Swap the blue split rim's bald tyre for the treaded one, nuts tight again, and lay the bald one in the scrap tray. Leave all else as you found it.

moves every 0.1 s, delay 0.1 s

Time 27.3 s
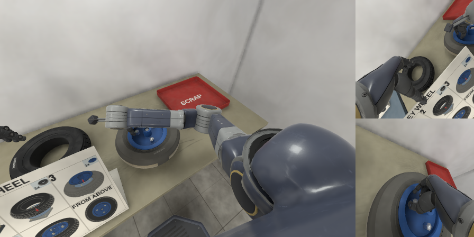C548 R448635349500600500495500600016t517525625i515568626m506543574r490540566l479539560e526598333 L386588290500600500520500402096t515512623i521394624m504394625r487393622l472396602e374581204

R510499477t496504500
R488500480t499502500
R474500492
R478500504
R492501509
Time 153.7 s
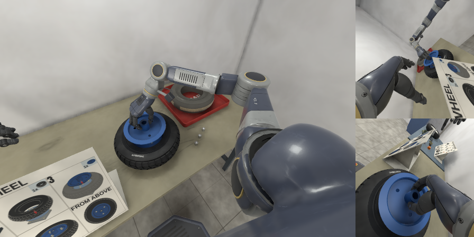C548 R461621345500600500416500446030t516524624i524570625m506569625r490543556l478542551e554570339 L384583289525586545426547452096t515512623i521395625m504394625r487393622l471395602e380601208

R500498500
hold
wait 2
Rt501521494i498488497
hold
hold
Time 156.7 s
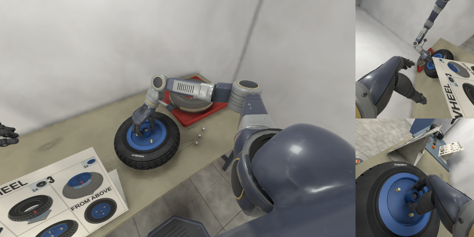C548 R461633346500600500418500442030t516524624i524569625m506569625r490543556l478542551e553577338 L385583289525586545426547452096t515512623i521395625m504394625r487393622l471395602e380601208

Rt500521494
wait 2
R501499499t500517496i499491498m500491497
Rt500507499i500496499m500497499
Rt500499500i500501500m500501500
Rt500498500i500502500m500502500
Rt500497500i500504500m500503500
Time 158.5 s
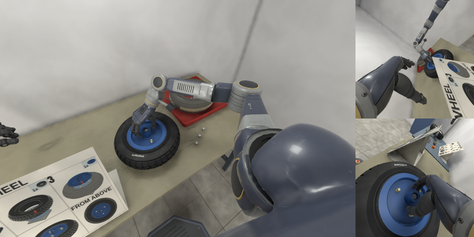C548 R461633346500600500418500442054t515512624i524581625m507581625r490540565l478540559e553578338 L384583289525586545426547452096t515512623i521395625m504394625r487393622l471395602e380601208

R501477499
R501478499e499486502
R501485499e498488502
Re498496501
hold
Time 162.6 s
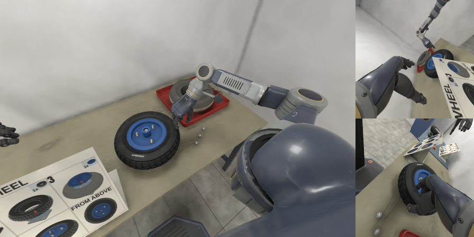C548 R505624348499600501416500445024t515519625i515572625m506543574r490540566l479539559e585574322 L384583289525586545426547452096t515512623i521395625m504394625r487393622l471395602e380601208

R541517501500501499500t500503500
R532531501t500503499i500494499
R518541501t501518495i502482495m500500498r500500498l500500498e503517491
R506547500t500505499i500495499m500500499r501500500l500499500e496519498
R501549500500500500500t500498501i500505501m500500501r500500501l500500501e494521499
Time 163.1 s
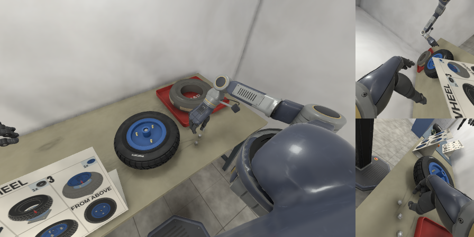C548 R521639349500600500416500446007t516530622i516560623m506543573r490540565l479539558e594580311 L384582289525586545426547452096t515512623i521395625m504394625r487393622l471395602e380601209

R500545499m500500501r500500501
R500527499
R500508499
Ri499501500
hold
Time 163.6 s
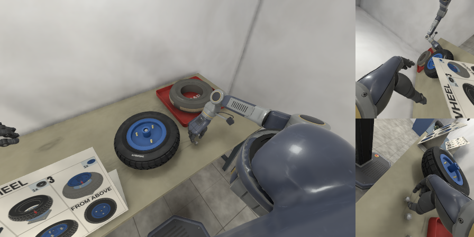C548 R521654349500600500416500446017t515524625i516569625m506543574r490540566l479539560e591589310 L384583289525586545426547452096t515512623i521395625m504394625r487393622l471395602e380601208

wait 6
R501500499
hold
hold
hold
hold
R501510499500501500500
R501520499500502500500
R501521500
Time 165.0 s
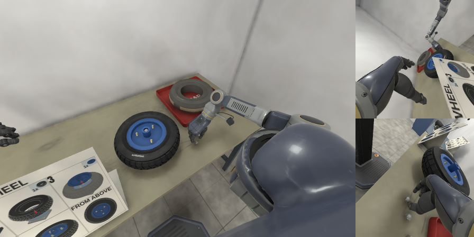C548 R522656349500600500416500446018t515524625i515570625m506543574r490540566l479539560e591590310 L384583289525586545426547452096t515512623i521395625m504394625r487393622l471395602e380601208

R501516500
R500509499
hold
hold
hold
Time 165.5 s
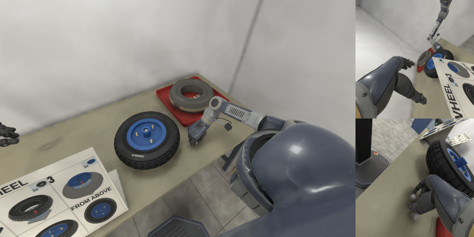C548 R522663349500600500415500447018t515524625i515570625m506543574r490540566l479539560e590594309 L384583289525586545426547452096t515512623i521395625m504394625r487393622l471395602e380601208

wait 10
Rt500506500i500496500
hold
Ri500496500
Rt500505500i500496500
Rt500504500i500496500
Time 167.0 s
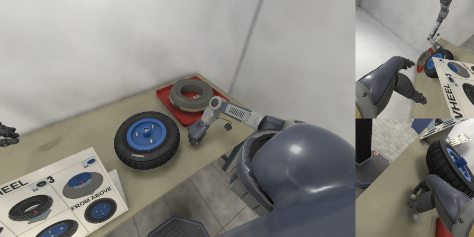C548 R522663349500600500415500447010t515529625i515566625m506543574r490540566l479539560e590594309 L384583289525586545426547452096t515512623i521395625m504394625r487393622l471395602e380601208

Rt500505500i500496500
Rt500505500i501496500
Rt500503500i501495500
Rt500503499i500497499l500500499
Rt501508497i501492497m500500498r500500498l500500498
Rt501513496i501489496m500500497r500500497l501500497
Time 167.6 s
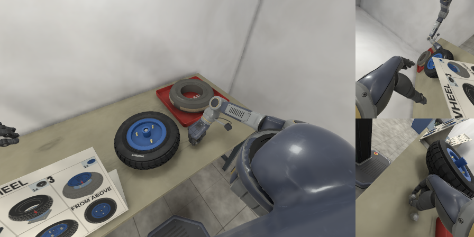C548 R522663349500600500415500447004t515533625i515562626m506543574r490540566l478539560e590594309 L384583289525586545426547452096t515512623i521395625m504394625r487393622l471395602e380601208

Rt501512496m500500497r500500497
R501492499t501512496i502489497m500500497r500500497l501501497e501493503
R501471499m500500497r500500497e506483503
R500452499m500500497l500500498e508477503
R500445499m500500497r500500497l500500498e508474503
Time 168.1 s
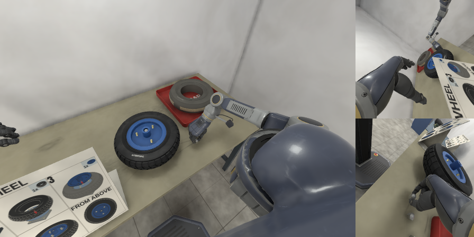C548 R522658349500600500415500447003t516535624i516562625m507544570r490540562l479540556e591590309 L384583289525586545426547452096t515512623i521395625m504394625r487393622l471395602e380601208

R500445499e506474504
R497446498i501488496m500500497r500501497l500501498e503476505
R489450496e499478508
R474460493m500500497r500501498l500501498e492481515
R460473489e484486522
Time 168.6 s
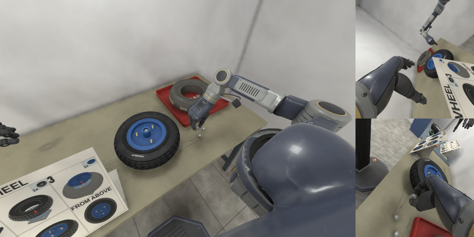C548 R518627348500600501415500447003t516535624i515562625m507544565r490541558l478541553e594577311 L384583289525586545426547452096t515512623i521395625m504394625r487393622l471395602e380601208

R451487487e477494526
R448496487500499500500m500501499r499501499l500501499e472499528
R447500486e470500527
R448500486e468497526
R448500486m500501499r500502499e464499525
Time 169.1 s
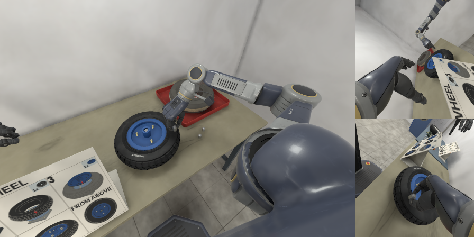C548 R494622342501600500416501446003t516535624i515562625m507544563r490542556l478542551e582573325 L384583289525586545426547452096t515512623i521395625m504394625r487393622l471395602e380601208

R450504486e461502523
R455515488500499501500e464507518
R466522491e471511512
R483515495e483507506
hold
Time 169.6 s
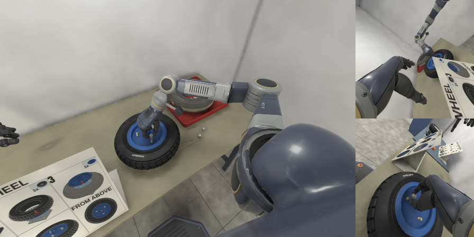C548 R468628335501600500416500445004t516535624i515562625m507545562r490543556l478542551e564574335 L384583289525586545426547452096t515512623i521395625m504394625r487393622l471395602e381601208

R502500500
hold
hold
hold
hold
R501499499
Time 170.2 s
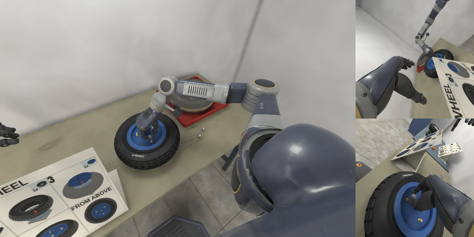C548 R467629335500600500416500446004t516535624i515562625m507545562r490543556l478542551e563575336 L384583289525586545426547452096t515512623i521395625m504394625r487393622l471395602e380601208

hold
hold
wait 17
R501504500
R501509500
R501510500
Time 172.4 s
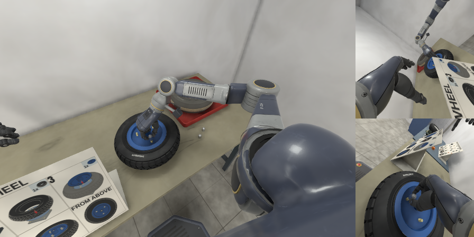C548 R467630336500600500416500446004t516535624i515562625m507545562r490543556l478542551e563575336 L384583289525586545426547452096t515512623i521395625m504394625r487393622l471395602e380601208

R501507500
R501506499
R501505499
R501503499
hold
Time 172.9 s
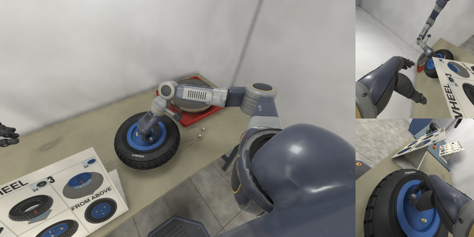C548 R467634336500600500416500446004t516535624i515562625m507545562r490543556l478542551e562578335 L384583289525586545426547452096t515512623i521395625m504394625r487393622l471395602e380601208

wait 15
Rt500505498i501494498
Rt500501500i500499500
Rt500499500i500502500
Rt500498500i500503500
R501499499t500497500i500504500
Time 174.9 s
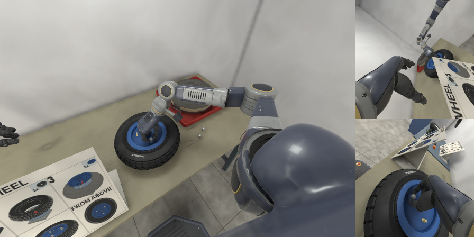C548 R467634335500600500416500446006t515533625i515563625m507545562r490543556l478542551e563578335 L384583289525586545426547452096t515512623i521395625m504394625r487393622l471395602e380601208

Rt500493500i500505500m500500502r500499502l500499501
Rt500494500i500503500m500498507r500496504l501498505
Rm500498508r500499505l500499503
Rm500498508r500497505l501498505
Rm499500505r500500506l500500503
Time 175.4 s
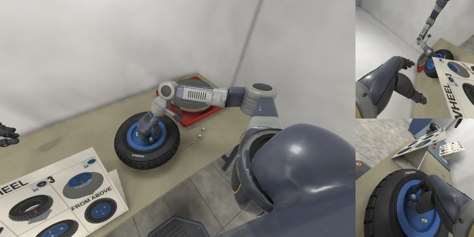C548 R467634335500600500416500446014t515526624i515568625m507543568r490541559l478541554e563578335 L384583289525586545426547452096t515512623i521395625m504394625r487393622l471395602e380601208

R503499496
R506499489m500501502l500500502
R510499490r500500502
R513499499e511497496
R507499511l501500501
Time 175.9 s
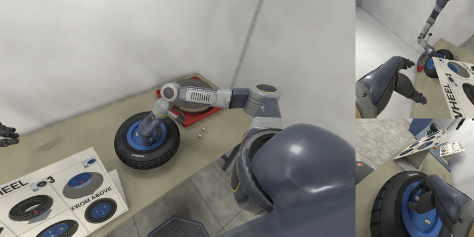C548 R470634333500600500416500446014t515526624i515568625m507544574r490540566l478540558e565578334 L384583289525586545426547452096t515512623i521395625m504394625r487393622l471395602e380601208

R495500521
R483500516l501499501
R475500504
R483500485i499496500e487498505
R502499474e505495499
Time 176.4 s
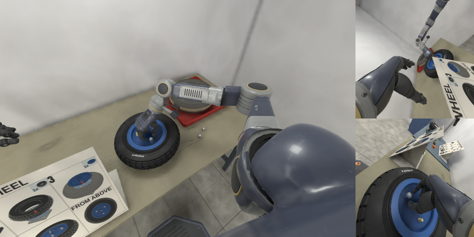C548 R465634338500600500416500445015t515526624i515569625m507544574r490540566l479539559e559578336 L384583289525586545426547452096t515512623i521395625m504394625r487393622l471395602e380601208

R519498480
R527499495i500500499
R518499514t503505500i501500500
R499500525t501501500i500501500
R483501518e479499509
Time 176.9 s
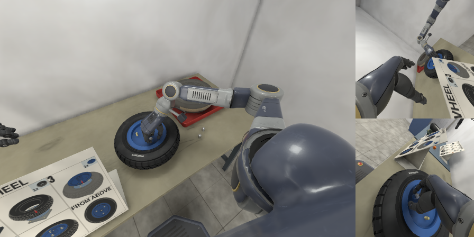C548 R471634336500600500416500445015t515526624i516569626m507544574r490540566l479539559e566578334 L384583289525586545426547452096t515512623i521395625m504394625r487393622l471395602e380601209

R475501504i499496499e478497509
R484500484e488496505
R503499474
R519499480
R527499495
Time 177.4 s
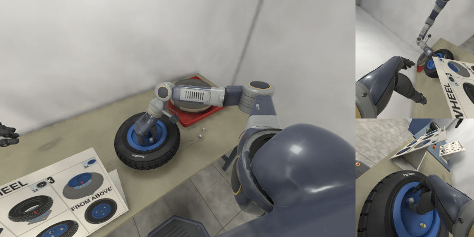C548 R466634332500600500416501446020t511521625i515568625m507544574r490540566l479539559e561577336 L385583289525586545426547452096t515512623i521395625m504394625r487393622l471395602e381601208

R518499514t503504499
R499500525t501500500
R483501518e479499509
R475501504e476495510
R483500485
